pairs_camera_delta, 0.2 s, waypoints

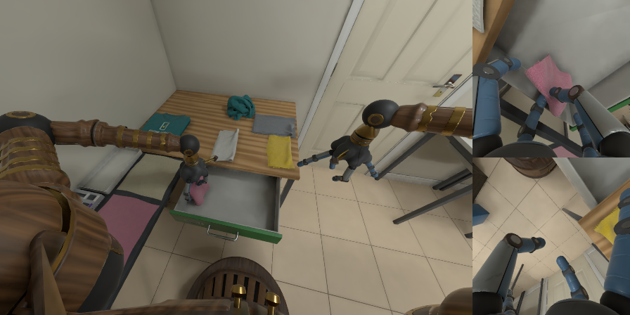R 416 61 668, 0 66 75, 19 -74 65, 40, tips 0 -30 179, 146 0 157, 0 30 178, -146 0 157. L -205 132 817, -9 63 77, 96 25 -10, 6, tips 0 8 177, 91 0 179, 5 -18 181, -91 0 179. Base. Head 11 49. Camera 1485, 0 -65 -76

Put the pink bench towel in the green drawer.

R: position x=+0 y=+0 z=+0 rotation rx=+0.0 ry=+0.0 rz=+0.0 grip=+1 thumb thumb_x=+0 thumb_y=+0 thumb_z=+0 index index_x=+0 index_y=+0 index_z=+1 middle middle_x=+0 middle_y=+1 middle_z=+0 ring ring_x=-1 ring_y=+0 ring_z=+0 | L: position x=+16 y=+8 z=+4 rotation rx=+0.9 ry=-1.7 rz=+3.4 grip=-6 thumb thumb_x=+0 thumb_y=-7 thumb_z=-4 index index_x=+1 index_y=+0 index_z=+0 middle middle_x=-5 middle_y=+9 middle_z=-4 ring ring_x=+0 ring_y=+0 ring_z=+0 | base forward=+0 left=+0 turn_left=+0.0
